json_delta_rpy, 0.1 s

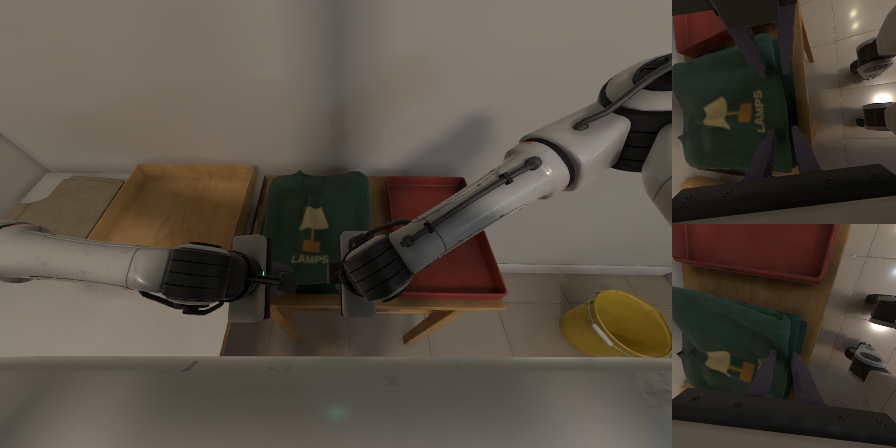R 342 -12 854, 33 14 -93, -94 -3 -34, 28. L 336 109 853, 33 -19 -92, -94 -4 -33, 29. Base. Head 0 56. Camera 141 0 1357, 56 0 -83, 0 -100 0

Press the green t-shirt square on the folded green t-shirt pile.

{"right": {"position": {"x": -2.6, "y": -0.3, "z": 2.3}, "rotation": {"roll": 0.0, "pitch": 1.1, "yaw": -0.1}, "grip": 0.25}, "left": {"position": {"x": -2.7, "y": -0.2, "z": 1.4}, "rotation": {"roll": 0.0, "pitch": 0.8, "yaw": 0.0}, "grip": 0.25}}
